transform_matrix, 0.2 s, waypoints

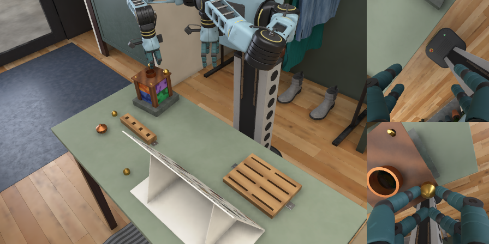R 347 -206 164, -2 1 -100, -38 -93 0, 19, tips 18 -17 131, 19 18 131, -19 6 127, -19 -5 127. L 252 52 251, 0 0 -100, -78 -63 0, 79, tips 19 48 131, 19 -48 131, -19 -48 131, -19 48 131. Base. Camera 988 817 895, -44 -59 -67, -75 66 -10
right matrix: 0.926 -0.378 -0.016 0.347 -0.377 -0.926 0.008 -0.206 -0.018 -0.001 -1.000 0.164; gripper: 0.019; thumb: 0.018 -0.017 0.131; index: 0.019 0.018 0.131; middle: -0.019 0.006 0.127; ring: -0.019 -0.005 0.127
left matrix: 0.626 -0.780 -0.004 0.252 -0.780 -0.626 0.003 0.052 -0.004 0.001 -1.000 0.251; gripper: 0.079; thumb: 0.019 0.048 0.131; index: 0.019 -0.048 0.131; middle: -0.019 -0.048 0.131; ring: -0.019 0.048 0.131
base: 0.000 0.000 0.000

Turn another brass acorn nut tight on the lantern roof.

right matrix: 0.875 -0.485 -0.016 0.347 -0.485 -0.875 0.011 -0.204 -0.019 -0.001 -1.000 0.165; gripper: 0.004; thumb: 0.019 -0.003 0.125; index: 0.019 -0.004 0.121; middle: -0.019 -0.003 0.123; ring: -0.019 0.004 0.122
left matrix: 0.626 -0.780 -0.004 0.252 -0.780 -0.626 0.003 0.052 -0.005 0.001 -1.000 0.251; gripper: 0.080; middle: -0.019 -0.049 0.131; ring: -0.019 0.049 0.131
